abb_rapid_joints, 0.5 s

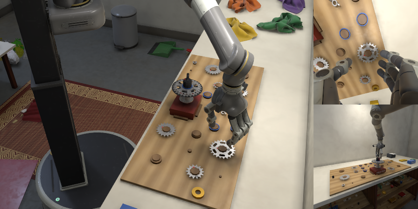R joints 18 89 -68 71 57 84 -50, 477 -519 113, 0 1 -100, 49 -87 -1, 73, tips 0 -50 176, 30 47 178, 0 46 178, -30 46 178. Torso joints 919. Base. Camera 22 -1268 924, 21 74 -64, 96 -28 -1
MoveAbsJ [17.6,88.8,-68.2,70.7,56.9,83.7,-49.6], vmax, fine, tool0;
g_MoveTo 72.9;
Set_thumb [0.0,-49.9,176.0];
Set_index [30.3,46.7,178.0];
Set_middle [0.0,46.3,178.1];
Set_ring [-30.3,46.4,177.9];
Set_torso [918.7];
Set_base [0.0,0.0,0.0];

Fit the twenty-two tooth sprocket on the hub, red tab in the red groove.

MoveAbsJ [19.4,94.0,-67.0,65.7,61.4,79.5,-47.7], vmax, fine, tool0;
g_MoveTo 72.4;
Set_thumb [0.0,-49.2,175.9];
Set_index [30.3,46.5,178.0];
Set_middle [0.0,45.9,178.1];
Set_ring [-30.3,46.2,177.9];
